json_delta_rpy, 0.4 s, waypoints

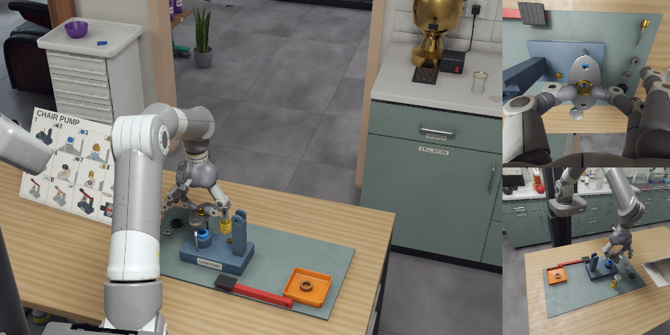R 686 5 159, 0 0 -100, 26 97 0, 20, tips 0 -26 158, 30 95 176, 0 18 161, -30 95 177. Camera -760 -340 1285, 83 11 -55, 13 -99 -1

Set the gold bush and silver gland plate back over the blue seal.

{"arm": {"position": {"x": -7.4, "y": -2.1, "z": -15.8}, "rotation": {"roll": 0.0, "pitch": 0.6, "yaw": 1.5}, "grip": 0.04, "thumb": {"thumb_x": 0.0, "thumb_y": 8.4, "thumb_z": -4.9}, "index": {"index_x": 0.0, "index_y": -0.7, "index_z": 0.3}, "middle": {"middle_x": 0.0, "middle_y": -13.9, "middle_z": -8.6}}}
